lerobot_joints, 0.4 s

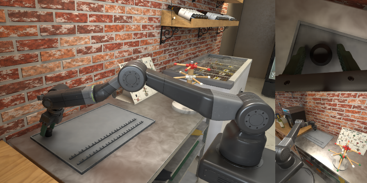R joints -27 84 20 -3 52 8, 854 322 39, 38 14 -91, 36 -93 0, 58. Torso joints 539. Base. Camera 18 759 577, 54 -76 -35, -81 -59 5
{"j1.pos": -27.1, "j2.pos": 83.7, "j3.pos": 20.2, "j4.pos": -3.5, "j5.pos": 52.3, "j6.pos": 7.7, "grip.pos": 52, "t1.pos": 538.8, "forward.pos": 0.0, "left.pos": 0.0, "turn_left.pos": 0.0}

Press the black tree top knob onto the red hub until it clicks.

{"j1.pos": -27.1, "j2.pos": 84.5, "j3.pos": 19.9, "j4.pos": -3.5, "j5.pos": 51.6, "j6.pos": 7.7, "grip.pos": 52, "t1.pos": 538.9, "forward.pos": -0.2, "left.pos": -0.2, "turn_left.pos": 0.0}
